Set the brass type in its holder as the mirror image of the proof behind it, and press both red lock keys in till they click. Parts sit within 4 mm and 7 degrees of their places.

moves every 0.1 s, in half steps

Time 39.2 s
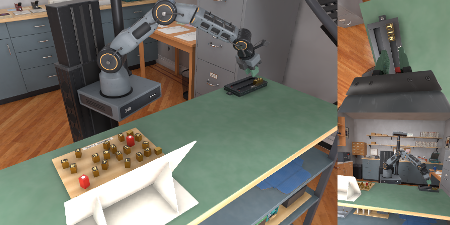C531 R593624544542586529557500418025e494551537

R399500416500508502500
R394500415500508502500
R396500415500506502500
R396500415500506502500
R396502415500508502500
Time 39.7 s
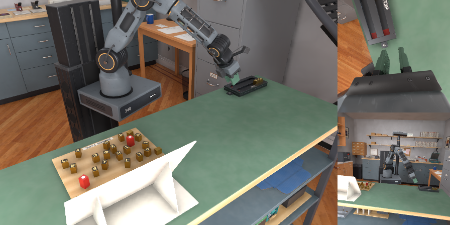C531 R569623523543586526552500415025e475536529

R397502417498508500500
R397502417498508500500
R397502417500508502500
R396502415500506502500
R396502415500506502500
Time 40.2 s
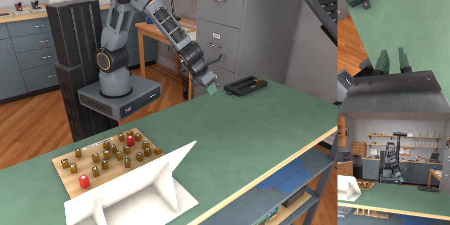C531 R539624498545586523545500411025e460530525

R397500417500508502500
R399500416500508502500
R398502414498506500500
R396502415498508500500
R396502415500508502500
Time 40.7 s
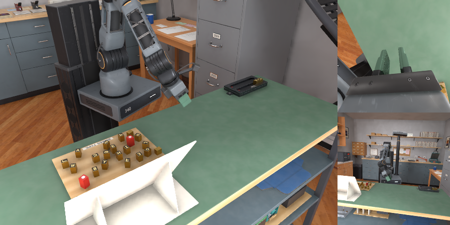C531 R511623475547586519539500408025e450529520

R396502415500506502500
R398502414500506502500
R396502415500508502500
R396502415500508500500
R396502413498508500500
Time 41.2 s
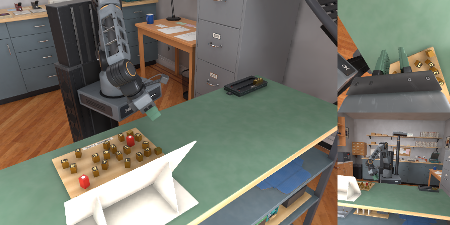C531 R484624451548586517532500405025e443531510

R398502414498508502500
R398502414500508502500
R396502413500508502500
R394502413500506500500
R396502415498506500500
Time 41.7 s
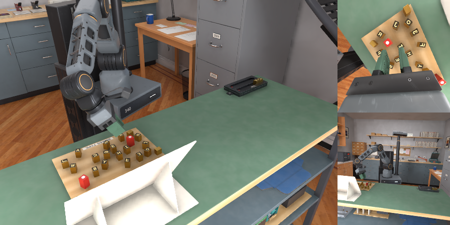C531 R460623430548586514526500404025e434539495

R396504415498508500500
R399508416500508500500
R405516422500508502500
R429530441
R456538463498504500500
